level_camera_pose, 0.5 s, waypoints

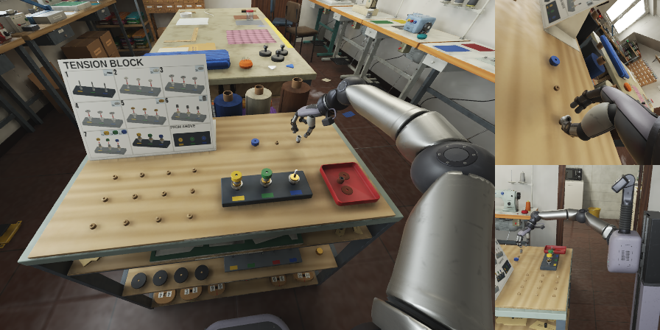R 183 407 534, -2 100 0, -73 -2 68, 27, tips 13 19 104, 20 59 105, 5 59 105, -8 34 55. Base. Head -7 47. Camera 472, 0 73 68, 100 0 0
R546602383498600500427498568027t500500500i500500500m500500500r500500500 B500500500 E500500

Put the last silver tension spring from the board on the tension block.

R547604387499600501431499572027i500499500m500499500r500500499
